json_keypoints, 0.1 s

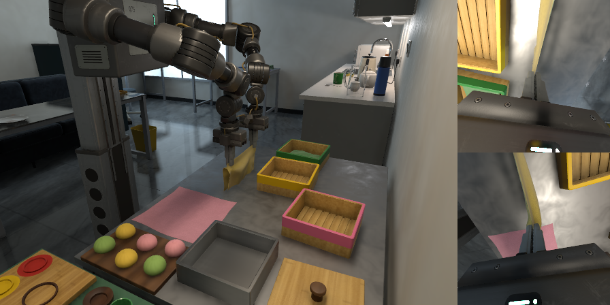R 461 -70 124, 0 1 -100, 97 -23 0, 2. L 507 128 123, 0 0 -100, -97 23 0, 2. Base. Camera 712 -993 548, -25 89 -38, 96 26 -1
{"right": {"points": [460.7, -70.8, 244.3, 450.0, -67.6, 124.3, 471.5, -72.7, 124.3]}, "left": {"points": [507.6, 127.8, 243.4, 496.6, 130.1, 123.4, 518.0, 125.0, 123.3]}, "base": [0.0, 0.0, 0.000]}

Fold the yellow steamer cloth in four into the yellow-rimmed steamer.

{"right": {"points": [484.6, -74.2, 252.1, 474.8, -71.6, 132.1, 494.7, -76.3, 132.1]}, "left": {"points": [531.3, 123.5, 251.9, 521.6, 126.0, 131.9, 541.1, 121.3, 131.9]}}
